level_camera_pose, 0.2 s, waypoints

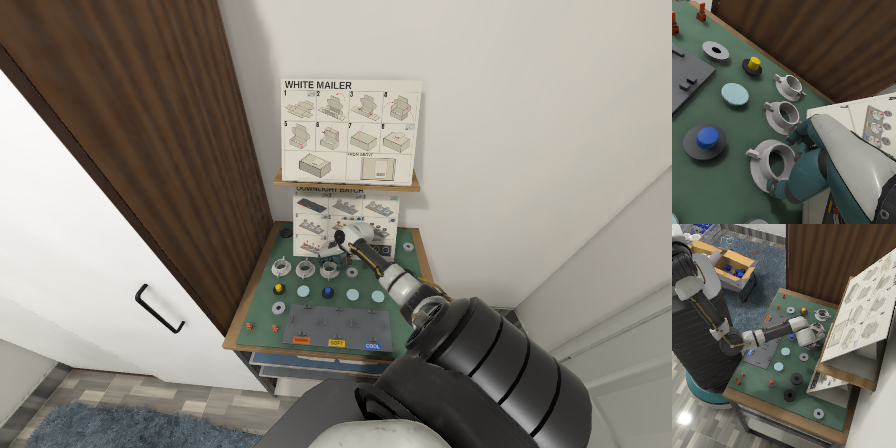R -27 713 537, 0 100 0, -97 0 26, 29, tips 15 16 125, 15 76 125, 6 44 70, -10 40 62, -21 39 56. Base. Head -43 42. Camera 754, 0 67 74, 100 0 0
R493678384500600500403500526029t500500500i500500500m500500500r500500500l500500500 B500500500 E500500

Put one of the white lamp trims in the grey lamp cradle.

R491672379500600500403500526014t501523495i503477495m500500497r500500498l500500499
